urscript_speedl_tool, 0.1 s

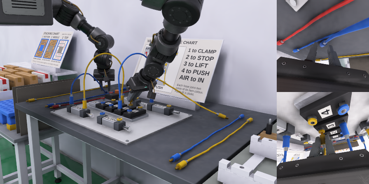R -25 277 1055, -42 74 53, -79 -1 -61, 15. L -182 319 1422, -1 88 48, -100 0 -3, 30. Camera 345, 0 23 97, 100 -1 0

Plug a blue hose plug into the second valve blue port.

speedl(in_tool([0.000, 0.000, 0.000, 0.00, 0.00, 0.00]), a=5) # right
rq_move(254) # right
speedl(in_tool([0.002, 0.001, 0.035, 0.00, 0.00, 0.00]), a=5) # left
rq_move(187) # left
